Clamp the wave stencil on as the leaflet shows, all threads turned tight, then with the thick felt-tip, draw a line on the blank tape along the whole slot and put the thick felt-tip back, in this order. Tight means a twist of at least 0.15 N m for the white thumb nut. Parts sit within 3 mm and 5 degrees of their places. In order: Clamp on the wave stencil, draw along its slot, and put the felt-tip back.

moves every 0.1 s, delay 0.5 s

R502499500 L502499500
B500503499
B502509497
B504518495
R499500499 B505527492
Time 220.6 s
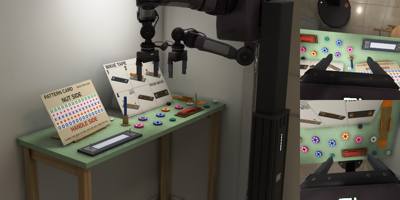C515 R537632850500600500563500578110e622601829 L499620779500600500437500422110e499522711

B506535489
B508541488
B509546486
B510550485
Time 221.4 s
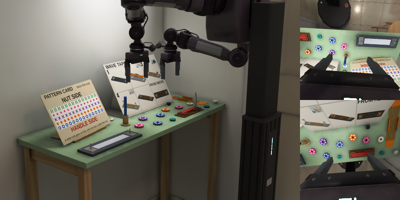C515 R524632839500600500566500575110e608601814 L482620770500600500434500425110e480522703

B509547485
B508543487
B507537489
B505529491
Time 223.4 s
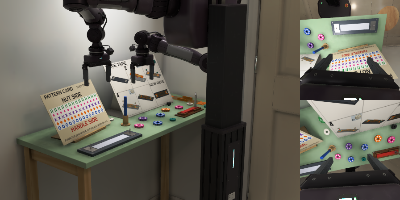C515 R492632818500600500574500567110e573601784 L443620754500600500426500433110e433522687

R474481515513495509500
R469477516515494512500
R465473515517492514500
R462470512518490515500
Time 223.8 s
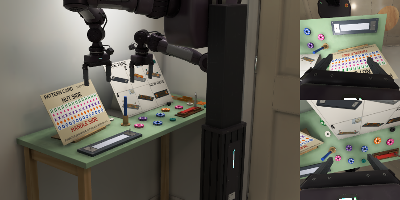C515 R488630820496600506572499569110e572601787 L443620754500600500426500433110e433522687

R462468509517488516500
R464470505516485515500e494482538
R467473500515483514500e495477543
R473480498513482512500e498472545
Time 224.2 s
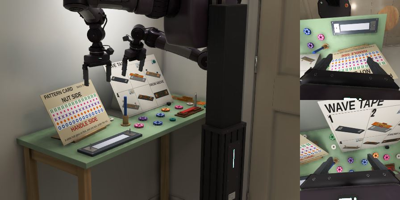C515 R474620827478594527566494575110e571598800 L443620754500600500426500433110e433522687

R481488498511482509500e501468544
R491497500508482505500e504464542
R502506504505482501500e507461540
R515515511502484496500e510458537
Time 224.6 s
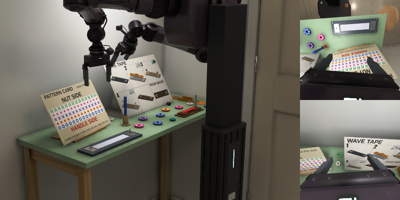C515 R457607830451577542551486585110e569590818 L443620754500600500426500433110e433522687

R527521521499488491500e513455534
R539524530497493488500e516454529
R551525537495498485500e519455524
R560522542493502484500e521456519
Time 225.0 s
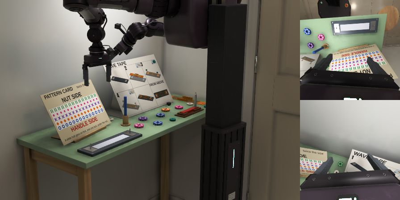C515 R452606830435567536527477593110e572574838 L443620754500600500426500433110e433522687

R567517544491507483500e523458515
R572513542490511483500e524462510
R574507539490514483500e523466506
R574503533490516484500e522470503
